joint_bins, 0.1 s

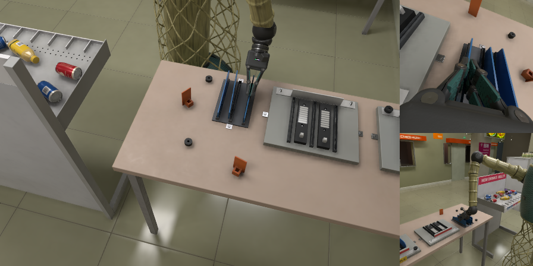R joints 113 7 19 114 -122 -64 -16, 710 -232 67, 49 -55 -68, -74 -68 1, 3. Torso joints 807. Base. Camera 1289 -842 990, -47 31 -83, 54 84 1

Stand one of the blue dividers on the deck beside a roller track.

134 128 128 132 131 129 126 0 128 128 128 128
